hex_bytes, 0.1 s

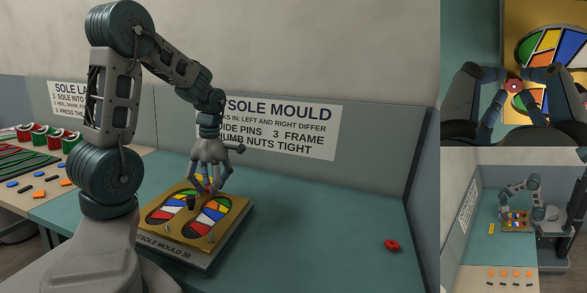R -30 387 716, 0 100 -1, -93 0 -36, 38, tips 0 -28 157, 28 0 157, 0 28 157, -28 0 157. Base. Camera 450, 0 34 94, 100 0 0

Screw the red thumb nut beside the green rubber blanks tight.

800800800800800800EE580080D800800800800800800800800800800800800800
